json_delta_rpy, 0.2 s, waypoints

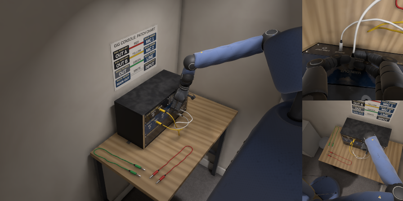R 798 -292 891, 16 6 -99, -36 93 0, 5, tips 0 -15 158, 15 13 159, -15 12 160. Base. Camera -123 598 1861, 66 -48 -58, -59 -81 1

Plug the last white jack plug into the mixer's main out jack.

{"arm": {"position": {"x": 2.4, "y": 1.2, "z": 0.8}, "rotation": {"roll": 0.0, "pitch": 0.2, "yaw": 0.0}, "grip": 0.15, "thumb": {"thumb_x": 0.0, "thumb_y": -9.6, "thumb_z": 2.0}, "index": {"index_x": 0.0, "index_y": 10.7, "index_z": 1.4}, "middle": {"middle_x": 0.0, "middle_y": 10.6, "middle_z": 0.4}}, "base": {"forward": 0.1, "left": 0.0, "turn_left": 0.0}}
